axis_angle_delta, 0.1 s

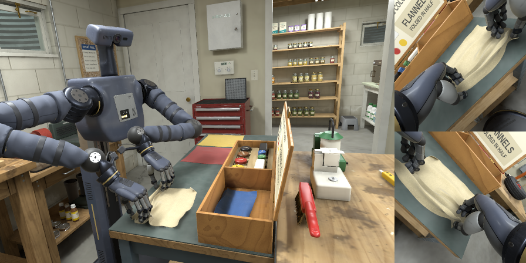R 371 -310 -3, 1 0 -100, 94 34 1, 21, tips 15 31 125, 21 67 126, 3 66 126, -14 67 122, -29 71 111. L 336 -124 -2, 0 1 -100, -99 14 0, 23, tips 15 -28 125, 22 -66 125, 5 -66 126, -14 -68 122, -29 -71 110. Base. Camera 854 -856 432, -41 88 -25, 91 41 -7

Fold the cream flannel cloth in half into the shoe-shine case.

right position: 0.2 0.1 -0.1; rotation: 0.53 -0.82 0.23 0.1; gripper: 4.1; thumb: 0.0 -1.1 0.0; index: 0.0 0.7 -0.1; middle: 0.1 0.8 0.0; ring: 0.1 0.7 -0.1; little: 0.1 0.5 -0.1
left position: 0.3 0.0 -0.1; gripper: 4.2; thumb: 0.0 0.8 0.0; index: -0.1 -1.1 0.0; middle: -0.1 -0.9 0.0; ring: 0.1 -0.6 -0.1; little: 0.1 -0.5 -0.1
base: 0.0 0.0 0.0
